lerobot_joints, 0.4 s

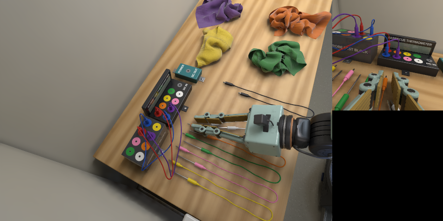R joints -25 63 117 -162 66 0, 919 305 32, 91 11 -41, 12 -99 0, 20. Torso joints 183. Base. Camera 825 552 615, 34 -36 -87, -87 -47 -14
{"j1.pos": -24.9, "j2.pos": 63.3, "j3.pos": 117.1, "j4.pos": -161.8, "j5.pos": 66.2, "j6.pos": 0.1, "grip.pos": 11, "t1.pos": 182.8, "forward.pos": 0.0, "left.pos": 0.0, "turn_left.pos": 0.0}

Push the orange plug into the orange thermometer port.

{"j1.pos": -24.7, "j2.pos": 63.3, "j3.pos": 117.3, "j4.pos": -162.1, "j5.pos": 66.4, "j6.pos": 0.2, "grip.pos": 11, "t1.pos": 182.8, "forward.pos": -0.1, "left.pos": 0.0, "turn_left.pos": 0.0}
